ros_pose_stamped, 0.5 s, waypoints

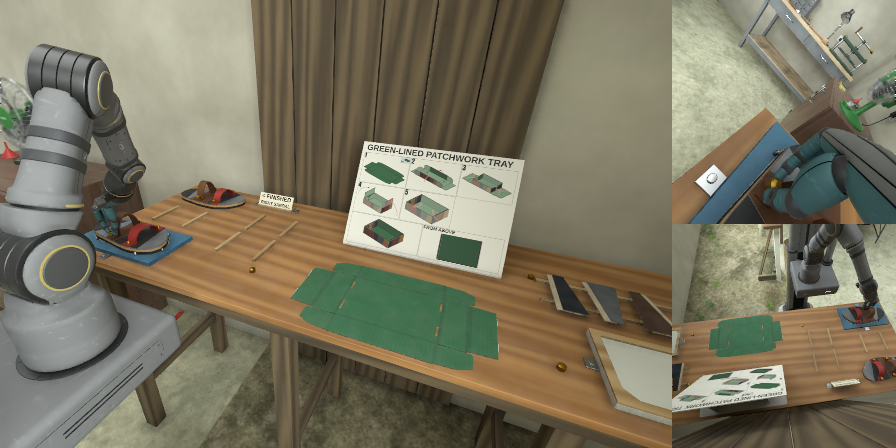R 355 296 50, 0 -1 -100, 2 100 -1, 4, tips 13 28 104, 13 52 105, 6 38 55. Base. Camera -168 -533 486, 84 31 -45, 36 -93 3
pose: {position: {x: 0.3546, y: 0.2958, z: 0.0497}, orientation: {x: 0.009, y: 1.000, z: -0.003, w: 0.002}}
gripper: {position: 0.0039}
thumb: {thumb_x: 0.0128, thumb_y: 0.0282, thumb_z: 0.1045}
index: {index_x: 0.0132, index_y: 0.0516, index_z: 0.1049}
middle: {middle_x: 0.0057, middle_y: 0.0377, middle_z: 0.0546}
base: {forward: 0.0000, left: 0.0000, turn_left: 0.000}

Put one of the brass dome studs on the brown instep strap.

pose: {position: {x: 0.3548, y: 0.2957, z: 0.0468}, orientation: {x: 0.009, y: 1.000, z: -0.003, w: 0.002}}
gripper: {position: 0.0000}
thumb: {thumb_x: 0.0130, thumb_y: 0.0333, thumb_z: 0.1032}
index: {index_x: 0.0139, index_y: 0.0464, index_z: 0.1034}
middle: {middle_x: 0.0057, middle_y: 0.0377, middle_z: 0.0543}
base: {forward: 0.0000, left: 0.0001, turn_left: 0.000}
